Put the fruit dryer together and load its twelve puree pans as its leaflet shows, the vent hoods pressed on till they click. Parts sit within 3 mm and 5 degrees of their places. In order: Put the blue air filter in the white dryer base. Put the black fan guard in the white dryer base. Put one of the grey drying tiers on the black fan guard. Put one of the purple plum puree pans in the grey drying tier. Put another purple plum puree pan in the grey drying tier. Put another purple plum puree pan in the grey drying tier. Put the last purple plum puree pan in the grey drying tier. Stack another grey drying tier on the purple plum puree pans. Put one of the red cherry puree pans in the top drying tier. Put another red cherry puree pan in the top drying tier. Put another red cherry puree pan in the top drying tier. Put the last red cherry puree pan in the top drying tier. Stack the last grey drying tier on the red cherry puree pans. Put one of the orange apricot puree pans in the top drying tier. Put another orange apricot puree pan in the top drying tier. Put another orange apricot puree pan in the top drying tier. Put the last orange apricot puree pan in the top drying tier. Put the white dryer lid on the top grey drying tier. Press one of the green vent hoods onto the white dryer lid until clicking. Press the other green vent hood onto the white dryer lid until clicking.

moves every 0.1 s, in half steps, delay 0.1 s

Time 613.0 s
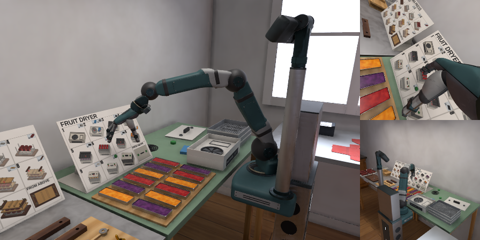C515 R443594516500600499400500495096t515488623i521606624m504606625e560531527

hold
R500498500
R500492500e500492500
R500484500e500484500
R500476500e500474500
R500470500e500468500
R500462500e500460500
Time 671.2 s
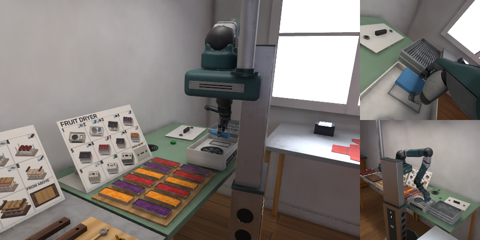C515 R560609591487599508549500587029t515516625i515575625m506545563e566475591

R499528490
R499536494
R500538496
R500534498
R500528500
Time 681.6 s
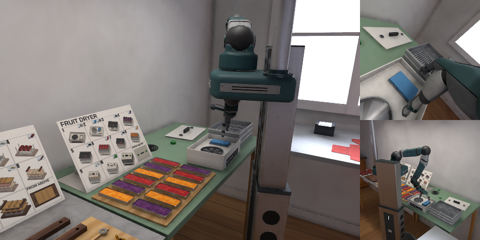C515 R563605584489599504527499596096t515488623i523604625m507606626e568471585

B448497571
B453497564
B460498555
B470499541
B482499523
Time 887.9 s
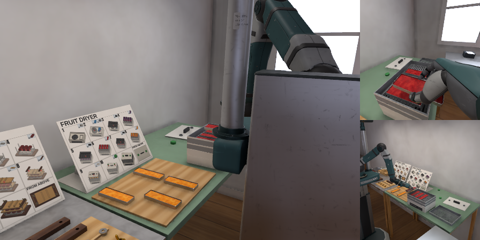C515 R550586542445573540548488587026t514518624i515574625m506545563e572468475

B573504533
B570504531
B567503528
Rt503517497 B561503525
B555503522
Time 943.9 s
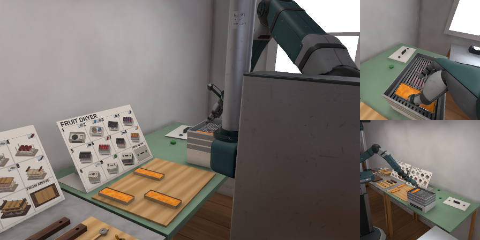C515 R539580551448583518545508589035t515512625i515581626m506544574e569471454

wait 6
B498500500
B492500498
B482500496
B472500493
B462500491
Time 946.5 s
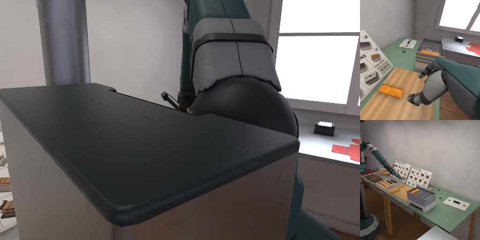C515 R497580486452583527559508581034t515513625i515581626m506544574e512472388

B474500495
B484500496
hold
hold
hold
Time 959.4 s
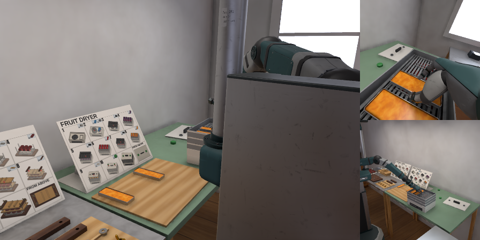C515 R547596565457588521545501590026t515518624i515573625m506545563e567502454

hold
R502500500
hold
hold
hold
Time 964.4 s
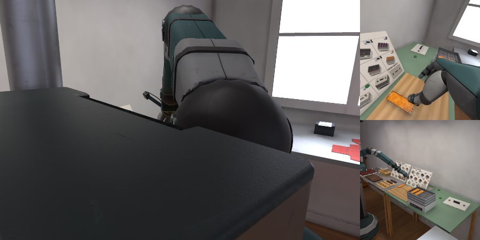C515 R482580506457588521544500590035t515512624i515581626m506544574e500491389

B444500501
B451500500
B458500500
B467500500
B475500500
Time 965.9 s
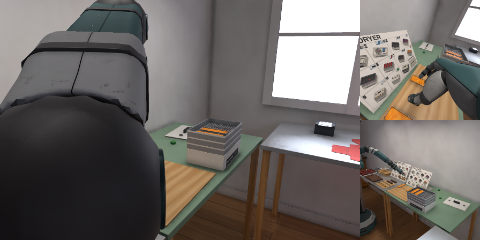C515 R453582479457588521544500590035t515512624i515581626m506544574e474492366

R482584476502500502500
R480596474502498502500
R480600474502500502500
R482592476502500504500
R484576478
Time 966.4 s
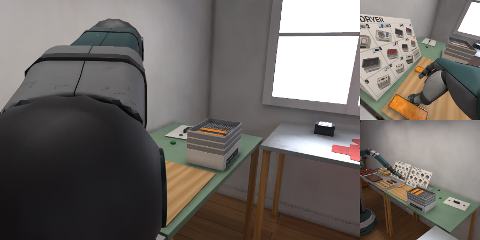C515 R448603473455587522543500590035t515513624i515581626m506544574e472502368

R488562481502500502500
R491544487
R495530491
R498514496
hold
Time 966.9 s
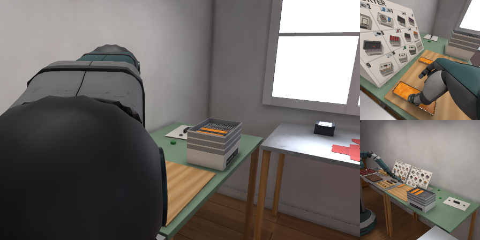C515 R445618469453585522543500590035t515513624i515581626m506544574e470512370

hold
R500500500500500500500
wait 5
R500510500
R500522500
R500536498
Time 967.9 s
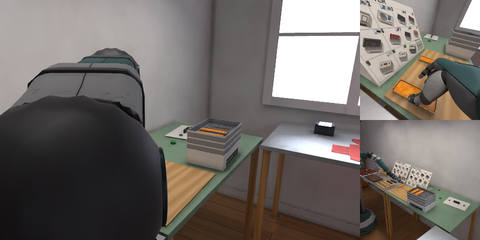C515 R445620469453585522543500590035t515513624i515581626m506544574e470513370

R502540498
R502538500
R502532500
R500524500
R500514500
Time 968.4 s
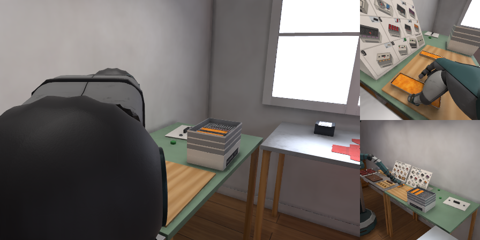C515 R445629469453586522543500590035t515513624i515581626m506544574e470521370

R500508498
hold
hold
hold
Rt500505500i500495500
hold
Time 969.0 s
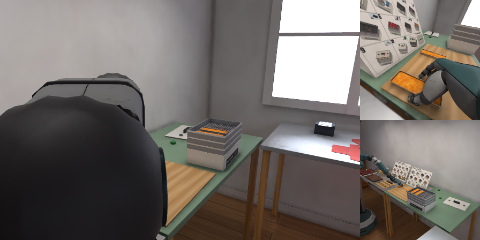C515 R445631469453585522543500590035t515513624i515581626m506544574e470523370

Ri500495500
Rt500499500i500494500
Ri500494500
Rt500502500i500497500
Rt501511499i501493499m500500498
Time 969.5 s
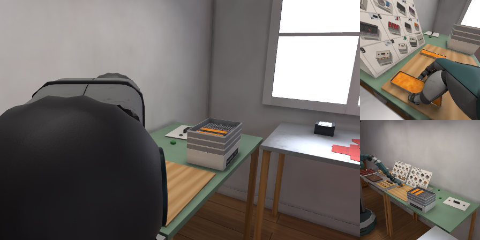C515 R445631469453585522543500590029t515514625i515573626m506544574e470523370

Rt502518497i502487497m500500497
Rt501519496i502484496m500500497
Rt501520496i502482495m500500497
R500498500m500500497
Rt501518497m500500497
Ri502482496m500500497
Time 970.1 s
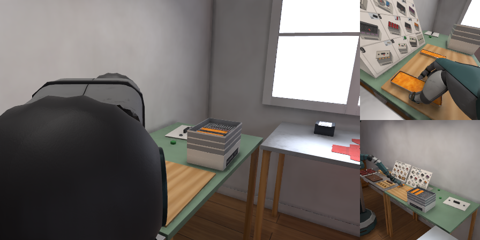C515 R445631469453585522543500590025t515518624i515573625m506544569e470523370

hold
R500496500t502519496m500500497
R500486500
R502474500
R504452500m500501498
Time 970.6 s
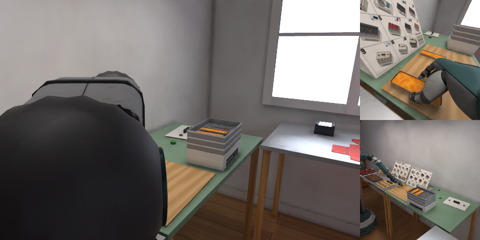C515 R445629469453585522543500590025t515518624i515573625m506544565e470523370

R506432503
R509408509
R513396511500502500500
R519388514
R521388516498504500500
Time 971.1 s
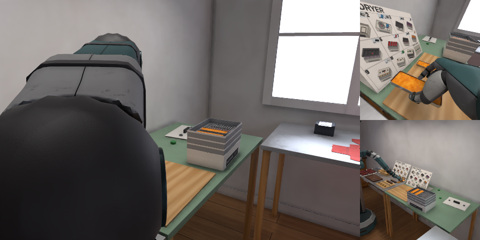C515 R448609471453585523544500590026t515518624i515573625m506545563e471507369

R521392516
R519402514
R517418512500502500500
R513434509500502500500
R509454507
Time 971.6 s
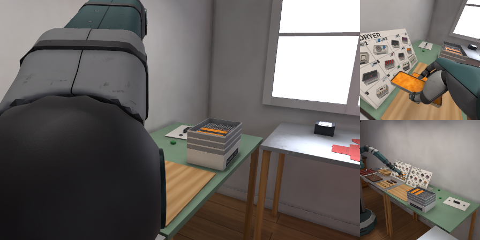C515 R453584475454586524547500588026t515518624i515573625m506545563e474490365

R506468505
R504484502
hold
hold
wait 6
B502500500
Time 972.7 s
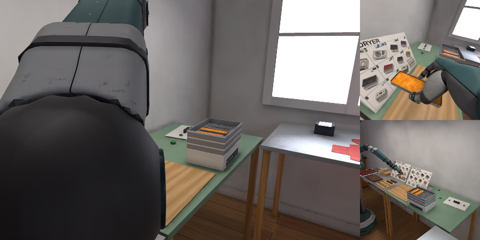C515 R454579476455586524547500588026t515518624i515573625m506545563e475486363

B507500500
B514500501
B522500501
B531500502
B539500502
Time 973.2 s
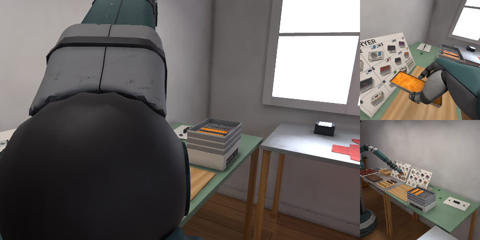C515 R457579479455586524547500588026t515518624i515573625m506545563e478486367

B545500502
B551500502
B557500503
B563500504
B567500504
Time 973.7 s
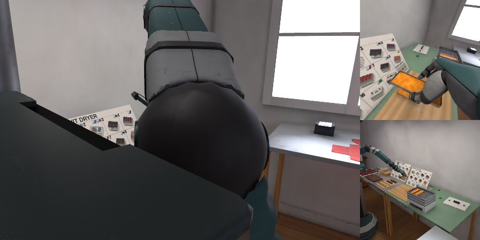C515 R475579497455586524546500589026t515518624i515573625m506545563e495486383

B571500504
B574500504
B575500504
B576500504
B576500504
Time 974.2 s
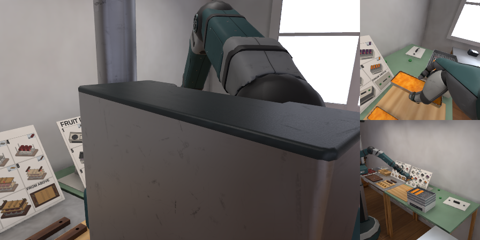C515 R499579523454586523545500589026t515518624i515573625m506545563e520486408

Rt503519496 B576500504
B575501504
B572501504
B568500502
B564500501
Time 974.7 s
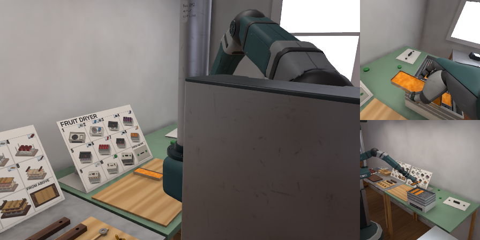C515 R523579549454586522544500590026t516518624i515573625m506545563e546486435

B560500502
B554500503
B548500502
R498498498500500500500 B541500503
B534500502
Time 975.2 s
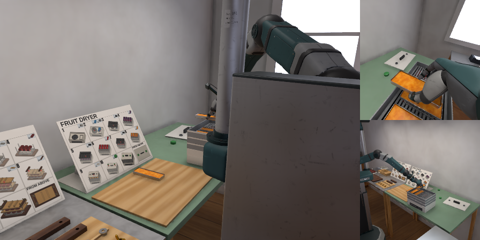C515 R541579567454586522543500590026t516518624i515573625m506545563e566486456

B527500501
B519500501
B510500501
hold
hold
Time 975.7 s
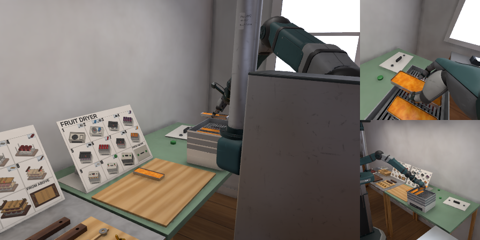C515 R548579576453586522543500590026t516518624i515573625m506545563e575486465

hold
hold
R508504503
R514510505500500498500
R523518510498500498500
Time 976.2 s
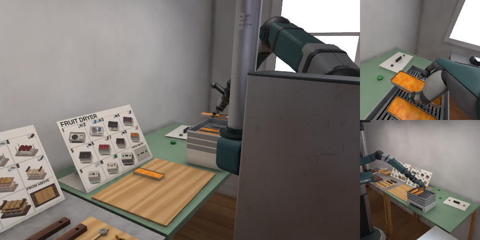C515 R549579576454586522543500590026t516518624i515573625m506545563e575487465

R531522515498502496500
R527518513t501518496
R519512508
R510504503
hold
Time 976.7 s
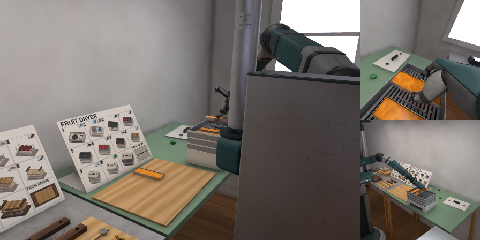C515 R554584579456587521544500590026t516518624i515573625m506545563e577491467

R500498500500500500500
hold
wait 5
R500506500
R500516500
R500528498498498498500
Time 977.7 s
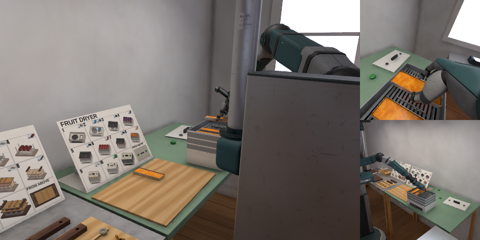C515 R554584579456587522544500590026t516518624i515573625m506545563e577492467

R500536498
R500536500
R500532500
R502524500
R502522498
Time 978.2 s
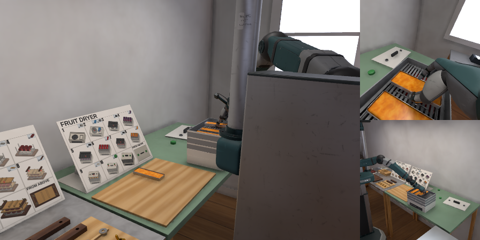C515 R554592579457588520543500590026t516518624i515573625m506545563e577498469

R502516498t500519497
R500510498
hold
hold
R502500500
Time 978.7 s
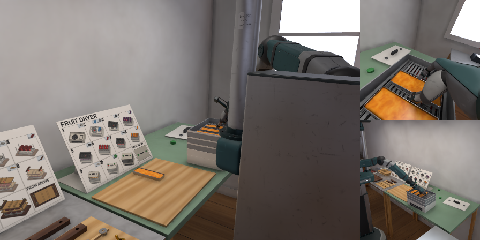C515 R555596579457588520543500590026t515518624i515573625m506545563e577500470

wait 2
Rt501510499i501491499
Rt499500500i500499500
R500500500t500498500i500502500
Rt500496500i500504500
R500500500t500495500i500506500m500499503
Ri500506500m500500506
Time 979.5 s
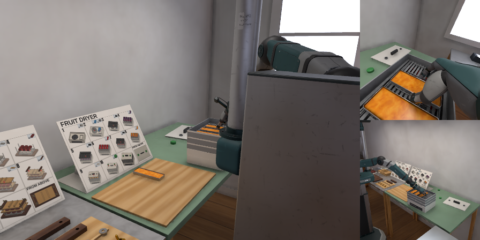C515 R555596579457588520543500590031t515514625i515577626m506545563e577500470

R498500500t500498500i500503500m500500506
Rm500500506
R500494500t501500500i500501500m500499505
R500486500m500499504
R500470500
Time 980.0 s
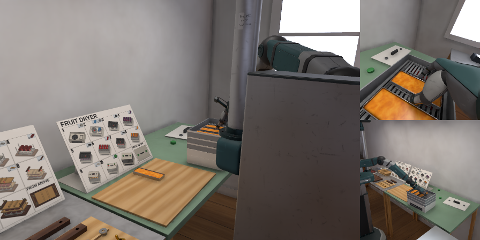C515 R554596579457588520543500590035t515512625i515580626m506543572e577500470

R500452498t500501500
R500442498
R500444498
R500454500
R500466500
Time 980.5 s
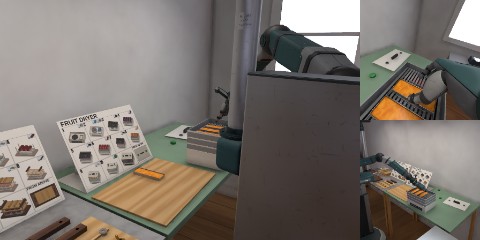C515 R554584579457588521543500590034t515513625i515581625m506543574e577492467

R500480500
R500492500
R500498500
R502500500
hold
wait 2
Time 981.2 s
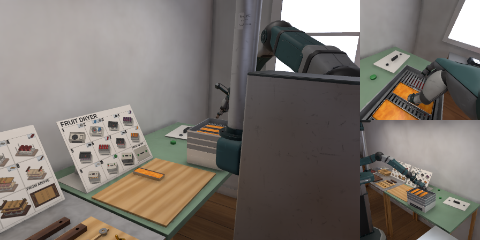C515 R555580579457588520543500590034t515513625i515581625m506543574e577489466

hold
hold
R498498500
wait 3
R502500500 B497500501
B489500504
R500500498 B476500507
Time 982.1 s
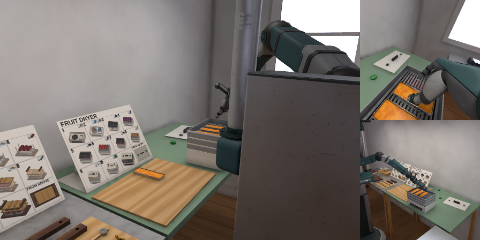C515 R554580579457588520543500590034t515513625i515581625m506543574e577489466

B462500510
B451499512
B442499515
B436499516
B433499516
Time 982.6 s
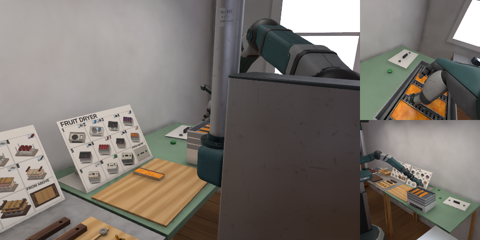C515 R533580564456588519539500592034t515513625i515581625m506543574e560489452

B432499518
B433499517
B439499515
B447499513
B457500511
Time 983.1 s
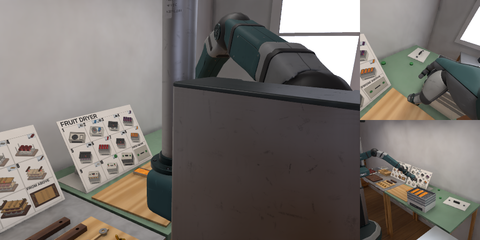C515 R499580536455588516534500594034t515513625i515581625m506543574e533489426

B468500507
B482500505
hold
hold
hold
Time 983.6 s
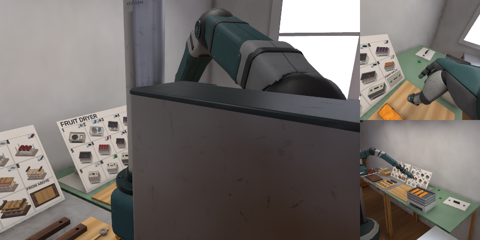C515 R486580523455588515531500595034t515513625i515581625m506543574e522489414

hold
hold
hold
hold
R496510498500500502500
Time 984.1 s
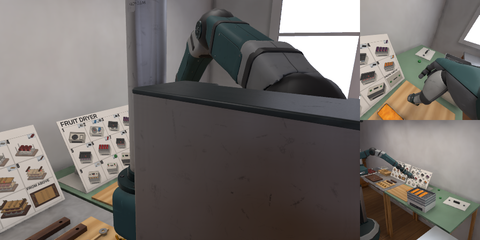C515 R486580524455588515531500595034t515513625i515581625m506543574e522489415

R491524493502502504500
R483546488503504506500
R475566486505504511500
R468586479507504513500
R462598474506506517500
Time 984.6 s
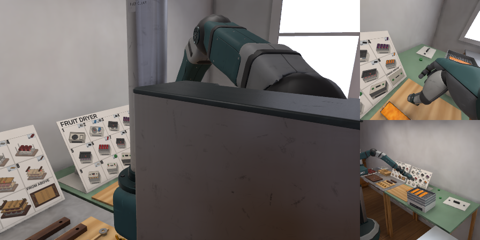C515 R483588522451585518533500594034t515513625i515581625m506543574e520494416

R464600475506506517500
R466596477506506517500
R472582479505504515500
R478564482505504513500
R483544486503502508500
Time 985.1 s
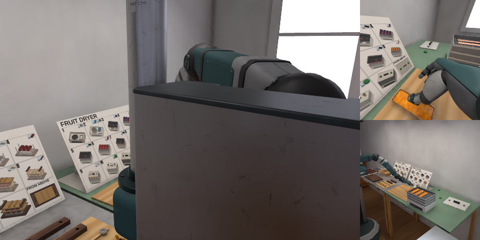C515 R474612516441577524538500593034t515513625i515581625m506543574e515510418

R489528493501502506500
R494514497
R500506498
hold
hold
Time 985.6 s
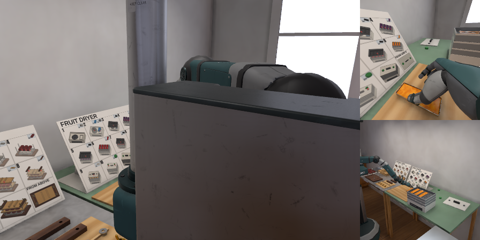C515 R471619515438574526539501592034t515513625i515581625m506543574e514516418

hold
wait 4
R500510500502500500500
R498522498
R498536498
R500538500
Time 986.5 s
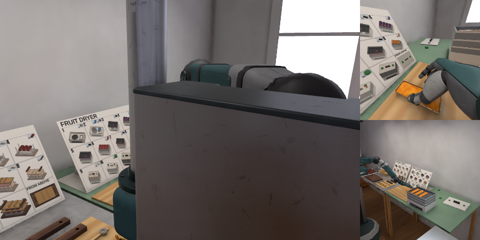C515 R471622514438574526539500592034t515513625i515581625m506543574e514518418

R502538498
R502532500
R500522500
R500516500
hold
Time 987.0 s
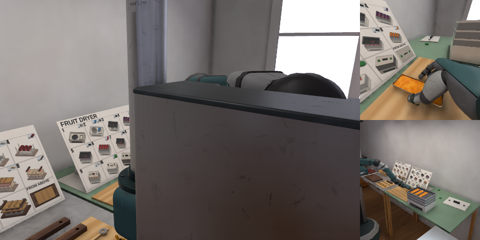C515 R471630514438574526539500592034t515513625i515581625m506543574e514527418

hold
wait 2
Rt500505500i500495500
hold
Ri500495500
Rt500499500i500495500
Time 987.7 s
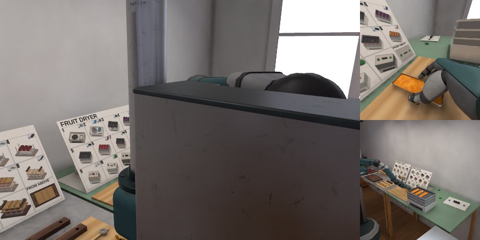C515 R471631514438574526539500592029t515516625i515577626m506543574e514528418

Ri500498500
Rt500507499i501494499
Rt501514498i502488498m500500497
Rt501519496i502483496
Rt501517497m500500497
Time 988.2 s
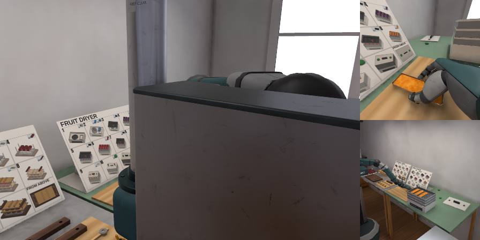C515 R471631514438574526539500592026t515517625i516574625m506543572e514528418

Rt501518497i502482496m500500497
Ri502482496m500500497
Rm500500497
Rm500500497
R500498500
R500488500m500500497
R500472500
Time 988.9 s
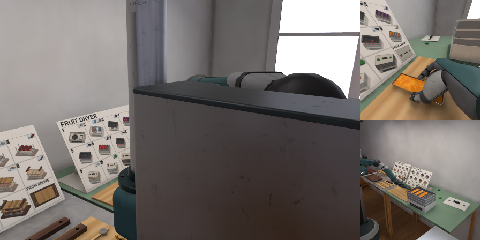C515 R471631514438574526539500592025t515518624i516574625m506543566e514528418

R504450498502498498500
R506430497502498496500m500501498
R513408495505498494500
R519394494507496493500
R525386492507496491500
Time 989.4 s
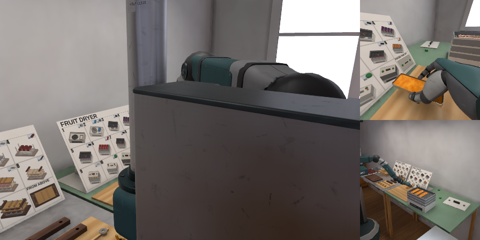C515 R473614514439574528538496593026t515518624i516574625m506544563e514513418

R527386491507496491500
R525392490509496491500
R523400490509496491500
R521416492507496493500t503518496m500501500
R517432494505498492500
